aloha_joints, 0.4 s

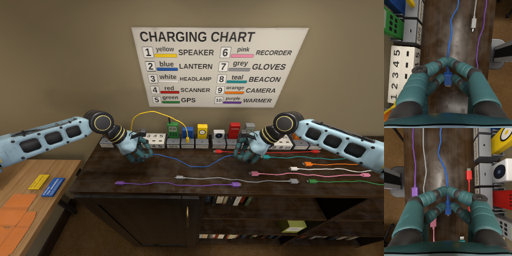R joints 77 59 -88 97 102 -60 32, 509 -187 80, 11 47 -88, 99 -3 10, 0, tips 18 -7 127, 19 3 126, -19 11 129, -19 -11 129. L joints 85 58 -98 98 104 -57 36, 510 183 80, 11 -44 -89, -99 -7 -9, 0, tips 19 3 131, 19 -6 132, -19 -13 130, -19 13 130. Torso joints 871. Base. Head 0 43. Camera 137 0 576, 73 0 -68, 0 -100 0
[1.487, 1.010, -1.712, 1.709, 1.816, -0.996, 0.636, 0.00, 0.019, 0.003, 0.131, 0.019, -0.006, 0.132, -0.019, -0.013, 0.130, -0.019, 0.013, 0.130, 1.341, 1.030, -1.538, 1.699, 1.783, -1.045, 0.561, 0.00, 0.018, -0.007, 0.127, 0.019, 0.003, 0.126, -0.019, 0.011, 0.129, -0.019, -0.011, 0.129, 0.871, 0.000, 0.000, 0.000, 0.001, 0.750]

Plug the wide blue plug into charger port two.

[1.262, 1.231, -1.600, 1.857, 2.117, -0.537, 0.371, 0.00, 0.019, -0.025, 0.110, 0.019, 0.035, 0.098, -0.019, 0.026, 0.103, -0.019, -0.025, 0.103, 1.052, 1.236, -1.387, 1.856, 2.120, -0.540, 0.199, 0.02, 0.018, -0.013, 0.130, 0.019, 0.012, 0.129, -0.019, 0.008, 0.128, -0.019, -0.007, 0.128, 0.871, 0.000, 0.000, 0.000, 0.002, 0.750]
